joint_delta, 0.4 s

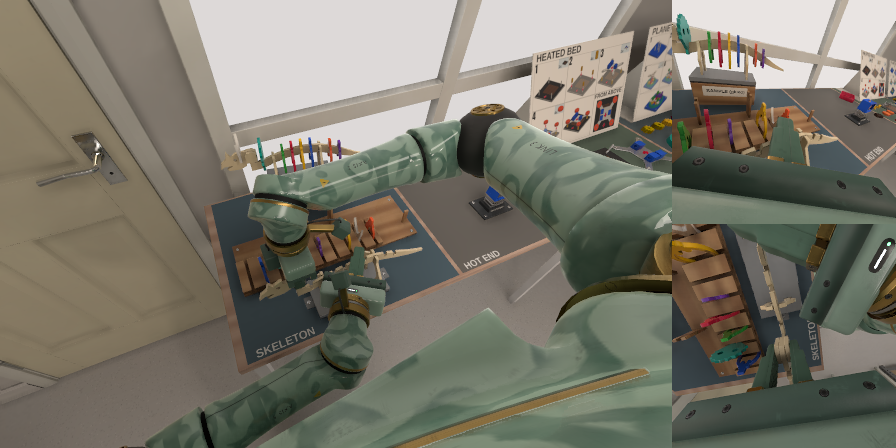R joints 72 31 -94 109 -143 99 -35, 374 -101 132, 0 0 -100, -100 9 0, 17. L joints 30 -7 -90 76 -40 -57 104, 365 -232 125, 77 -61 -17, -62 -79 0, 0. Torso joints 452. Base. Head -28 52. Camera 99 -36 642, 54 -29 -79, -48 -88 0

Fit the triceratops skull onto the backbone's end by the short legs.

R490496492487489492506483 L496491496471477509523500 B500500500
